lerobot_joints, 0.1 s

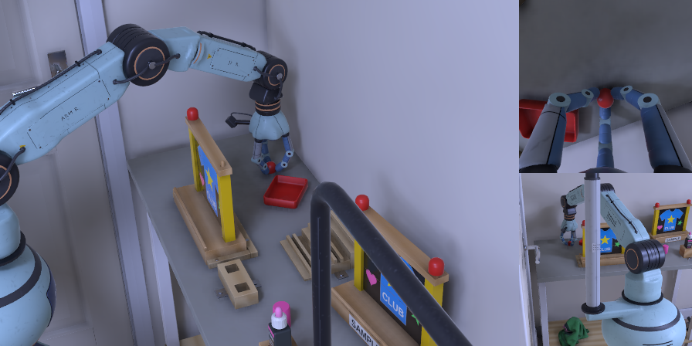R joints -18 55 55 -4 60 -11, 603 210 18, 0 0 -100, 86 51 0, 20, tips 0 -18 146, 15 9 146, -15 8 146. Torso joints 220. Base. Camera 58 -1476 1100, 25 81 -53, 95 -32 -5
{"j1.pos": -18.4, "j2.pos": 55.4, "j3.pos": 55.0, "j4.pos": -3.6, "j5.pos": 60.4, "j6.pos": -10.8, "grip.pos": 14, "thumb_x.pos": 0.0, "thumb_y.pos": -18.4, "thumb_z.pos": 146.3, "index_x.pos": 15.4, "index_y.pos": 8.7, "index_z.pos": 146.4, "middle_x.pos": -15.2, "middle_y.pos": 8.3, "middle_z.pos": 146.4, "t1.pos": 220.1, "forward.pos": 0.0, "left.pos": 0.0, "turn_left.pos": 0.0}

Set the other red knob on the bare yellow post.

{"j1.pos": -18.4, "j2.pos": 55.4, "j3.pos": 55.0, "j4.pos": -3.6, "j5.pos": 60.5, "j6.pos": -10.8, "grip.pos": 3, "thumb_x.pos": 0.0, "thumb_y.pos": -7.6, "thumb_z.pos": 141.4, "index_x.pos": 1.3, "index_y.pos": 1.4, "index_z.pos": 138.8, "middle_x.pos": -1.0, "middle_y.pos": 1.1, "middle_z.pos": 138.9, "t1.pos": 220.1, "forward.pos": 0.1, "left.pos": 0.0, "turn_left.pos": 0.0}
